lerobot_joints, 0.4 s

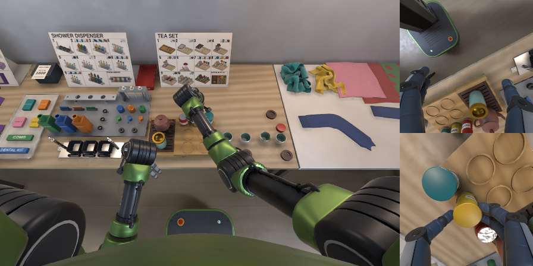R joints -30 27 68 -35 -77 -115, 616 19 903, -1 0 -100, -84 54 1, 40, tips 0 -28 145, 12 28 146, -12 30 146. L joints -13 -22 136 -37 -95 -122, 341 232 967, 0 0 -100, 57 82 0, 126, tips 0 75 145, 12 -74 146, -12 -74 146. Torso joints 707. Base. Head 0 62. Camera 97 1 1694, 47 0 -88, 0 -100 0
{"right_j1.pos": -30.1, "right_j2.pos": 27.4, "right_j3.pos": 67.8, "right_j4.pos": -35.4, "right_j5.pos": -77.1, "right_j6.pos": -115.0, "right_grip.pos": 32, "right_thumb_x.pos": 0.0, "right_thumb_y.pos": -28.5, "right_thumb_z.pos": 144.6, "right_index_x.pos": 11.5, "right_index_y.pos": 28.4, "right_index_z.pos": 145.7, "right_middle_x.pos": -11.5, "right_middle_y.pos": 29.5, "right_middle_z.pos": 146.0, "left_j1.pos": -12.5, "left_j2.pos": -21.8, "left_j3.pos": 135.6, "left_j4.pos": -37.0, "left_j5.pos": -94.9, "left_j6.pos": -121.7, "left_grip.pos": 100, "left_thumb_x.pos": 0.0, "left_thumb_y.pos": 75.4, "left_thumb_z.pos": 145.3, "left_index_x.pos": 11.5, "left_index_y.pos": -74.2, "left_index_z.pos": 146.4, "left_middle_x.pos": -11.5, "left_middle_y.pos": -74.2, "left_middle_z.pos": 146.4, "t1.pos": 707.4, "forward.pos": 0.0, "left.pos": 0.0, "turn_left.pos": 0.0, "pan.pos": -0.1, "tilt.pos": 62.0}

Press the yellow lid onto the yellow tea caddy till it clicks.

{"right_j1.pos": -30.1, "right_j2.pos": 27.4, "right_j3.pos": 67.8, "right_j4.pos": -35.4, "right_j5.pos": -77.1, "right_j6.pos": -115.1, "right_grip.pos": 37, "right_thumb_x.pos": 0.0, "right_thumb_y.pos": -32.2, "right_thumb_z.pos": 145.0, "right_index_x.pos": 11.5, "right_index_y.pos": 31.8, "right_index_z.pos": 146.1, "right_middle_x.pos": -11.5, "right_middle_y.pos": 33.0, "right_middle_z.pos": 146.3, "left_j1.pos": -12.5, "left_j2.pos": -21.8, "left_j3.pos": 135.5, "left_j4.pos": -37.0, "left_j5.pos": -94.9, "left_j6.pos": -121.7, "left_grip.pos": 100, "left_thumb_x.pos": 0.0, "left_thumb_y.pos": 76.1, "left_thumb_z.pos": 145.1, "left_index_x.pos": 11.5, "left_index_y.pos": -74.2, "left_index_z.pos": 146.5, "left_middle_x.pos": -11.5, "left_middle_y.pos": -74.2, "left_middle_z.pos": 146.5, "t1.pos": 707.4, "forward.pos": -0.2, "left.pos": -0.1, "turn_left.pos": 0.0, "pan.pos": -0.1, "tilt.pos": 61.9}
